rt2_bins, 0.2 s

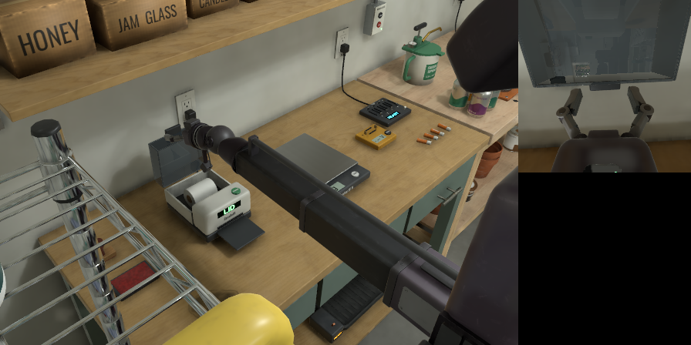R 84 1069 228, -4 95 -30, -100 -4 -1, 64. Camera -477 114 928, 53 58 -62, 74 -68 -1

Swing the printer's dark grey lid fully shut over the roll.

0 128 137 126 126 129 128 23
